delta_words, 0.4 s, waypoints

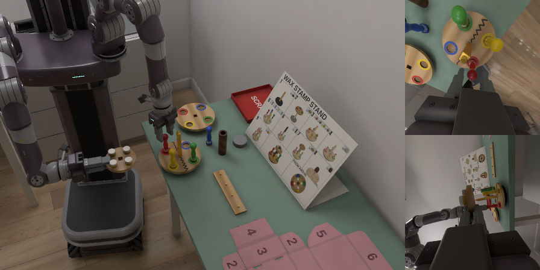R -318 1112 965, 97 0 24, 0 100 0, 11. L -142 1157 1138, 0 100 0, -70 0 -71, 40. Base. Camera 1279, 0 71 70, 100 0 0

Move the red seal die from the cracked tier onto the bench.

R right 0 tipaway 0 close 11 L down 13 tipaway 0 close 40 B500500500
